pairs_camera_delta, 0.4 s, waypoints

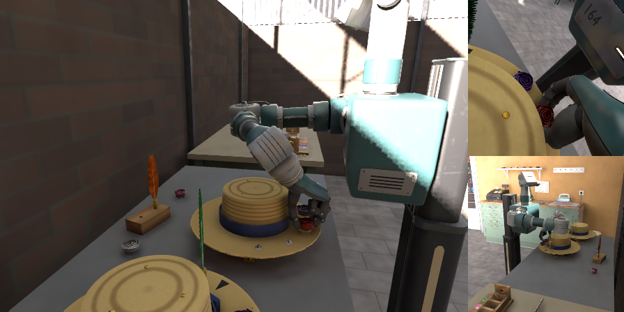R 171 156 698, 1 96 29, 95 -10 30, 31, tips 14 24 124, 25 69 125, 6 70 125, -10 43 56, -22 42 51. Base. Camera 433, 0 -96 -28

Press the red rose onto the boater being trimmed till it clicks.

position x=-1 y=-4 z=-1 rotation rx=+0.2 ry=+0.0 rz=-0.1 grip=-14 thumb thumb_x=+2 thumb_y=+26 thumb_z=-7 index index_x=-2 index_y=-13 index_z=-3 middle middle_x=+0 middle_y=-13 middle_z=-4 ring ring_x=+0 ring_y=-1 ring_z=+0 little little_x=+1 little_y=-1 little_z=+0 | base forward=+0 left=+0 turn_left=+0.0
